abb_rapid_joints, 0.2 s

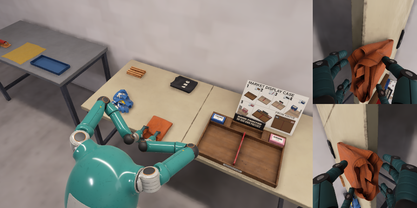R joints 96 43 -87 130 20 -98 -70, 492 -43 812, 78 4 -63, -63 2 -78, 83, tips 0 -50 146, 12 50 147, -12 50 147. L joints 112 43 -104 131 -154 92 126, 491 56 811, 78 -2 -63, 63 3 77, 82, tips 0 50 146, 12 -49 147, -12 -49 147. Torso joints 388. Base. Camera -372 -546 2176, 61 36 -71, 49 -87 -1
T_ROB_R: MoveAbsJ [96.1,43.2,-87.1,129.7,19.7,-97.9,-70.2], vmax, fine, tool0;
T_ROB_R: g_MoveTo 83.1;
T_ROB_R: Set_thumb [0.0,-50.2,145.6];
T_ROB_R: Set_index [11.5,50.0,146.9];
T_ROB_R: Set_middle [-11.5,50.1,146.8];
T_ROB_L: MoveAbsJ [112.1,43.4,-104.3,130.9,-154.1,91.6,125.9], vmax, fine, tool0;
T_ROB_L: g_MoveTo 82.3;
T_ROB_L: Set_thumb [0.0,50.0,145.7];
T_ROB_L: Set_index [11.5,-49.3,146.5];
T_ROB_L: Set_middle [-11.5,-49.5,146.7];
Set_torso [387.9];
Set_base [0.0,0.0,0.0];

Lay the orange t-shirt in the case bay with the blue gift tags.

T_ROB_R: MoveAbsJ [95.9,43.3,-87.1,129.3,19.9,-97.3,-70.4], vmax, fine, tool0;
T_ROB_R: g_MoveTo 81.0;
T_ROB_R: Set_thumb [0.0,-49.1,145.6];
T_ROB_R: Set_index [11.5,47.7,146.9];
T_ROB_R: Set_middle [-11.5,47.9,146.9];
T_ROB_L: MoveAbsJ [112.0,43.5,-104.2,130.5,-153.8,91.1,125.6], vmax, fine, tool0;
T_ROB_L: g_MoveTo 78.6;
T_ROB_L: Set_thumb [0.0,48.3,145.7];
T_ROB_L: Set_index [11.5,-46.6,146.5];
T_ROB_L: Set_middle [-11.5,-47.3,146.7];
Set_base [0.1,0.0,0.0];
